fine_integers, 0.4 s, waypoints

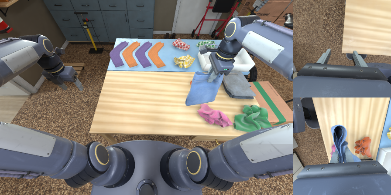R 427 -283 1115, 0 0 -100, 100 0 0, 18. L 381 378 1071, 0 -1 -100, -1 -100 1, 72. Base. Camera 42 3 1528, 54 2 -84, 3 -100 0
42700,-28275,111466,22230,22191,-83,1815,38072,37780,107073,31363,-98,8,7178,0,0,0

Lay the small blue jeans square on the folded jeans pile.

42689,-28134,111586,22203,22217,-100,1141,38061,37922,107029,31420,44,51,7178,99,-3801,-5
